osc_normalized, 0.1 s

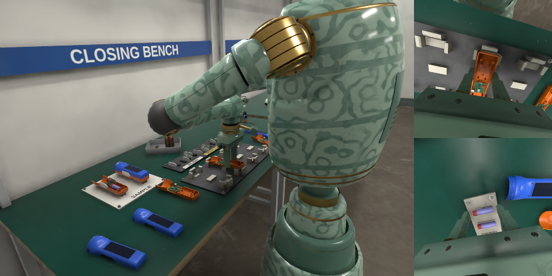R 504 -356 28, 0 1 -100, -100 2 0, 60. L 302 47 40, 1 1 -100, 0 100 1, 38. Base. Camera -124 774 452, 55 -76 -35, -82 -57 -5

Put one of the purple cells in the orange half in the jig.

[0.003, 0.002, -0.001, 0.000, 0.000, 0.000, 0.33, 0.001, 0.001, -0.014, 0.000, 0.000, 0.000, 0.49, 0.000, 0.000, 0.000]
